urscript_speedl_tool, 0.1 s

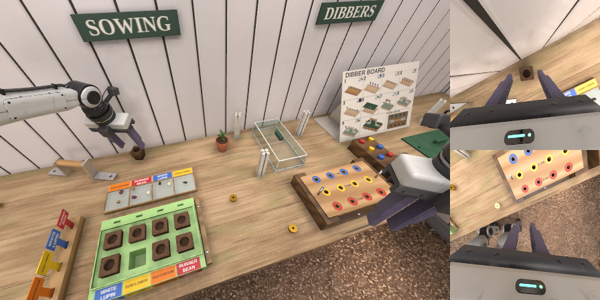R 330 365 149, 0 100 0, 96 0 -27, 27. L -363 479 491, 2 96 27, 100 0 -5, 70. Base. Head 0 46. Camera 560, 0 72 69, 100 0 0

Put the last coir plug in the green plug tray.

speedl(in_tool([0.000, 0.000, 0.000, 0.00, 0.00, 0.00]), a=5) # right
rq_move(201) # right
speedl(in_tool([0.000, 0.000, 0.000, 0.00, 0.00, 0.00]), a=5) # left
rq_move(115) # left
set_base([0.000, 0.000, 0.00])
set_head([0.00, 0.00])
